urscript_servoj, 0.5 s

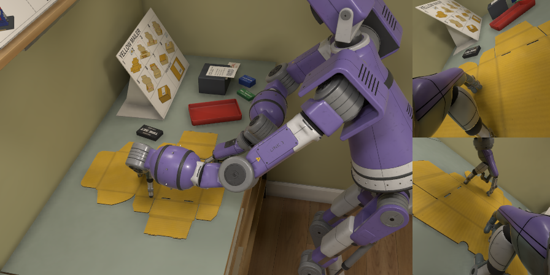R joints 70 5 -92 103 6 -91 85, 386 136 835, 8 2 -100, 98 18 9, 28, tips 16 17 107, 16 77 107, 6 44 75, -10 40 66. L joints 65 30 -24 56 70 -71 -62, 595 254 836, 1 -1 -100, -54 84 -2, 94, tips 15 8 124, 24 -102 125, 7 -101 125, -10 -40 66. Torso joints 462. Base. Camera -61 1258 1921, 32 -72 -61, -92 -38 -4
servoj([1.2288, 0.0853, -1.6041, 1.8001, 0.1101, -1.5843, 1.4833]) # right
rq_move(180) # right
set_thumb([0.016, 0.017, 0.107]) # right
set_index([0.016, 0.077, 0.107]) # right
set_middle([0.006, 0.044, 0.075]) # right
set_ring([-0.010, 0.040, 0.066]) # right
servoj([1.1326, 0.5214, -0.4189, 0.9736, 1.2275, -1.2472, -1.0768]) # left
rq_move(4) # left
set_thumb([0.015, 0.008, 0.124]) # left
set_index([0.024, -0.102, 0.125]) # left
set_middle([0.007, -0.101, 0.125]) # left
set_ring([-0.010, -0.040, 0.066]) # left
set_torso([0.462])
set_base([0.000, 0.000, 0.0000])

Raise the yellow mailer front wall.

servoj([1.2122, 0.0811, -1.6122, 1.7468, 0.0926, -1.5359, 1.4838]) # right
set_thumb([0.016, 0.017, 0.106]) # right
set_index([0.015, 0.077, 0.107]) # right
servoj([1.1456, 0.5040, -0.4386, 0.9261, 1.2043, -1.2379, -1.0883]) # left
rq_move(1) # left
set_middle([0.006, -0.105, 0.125]) # left
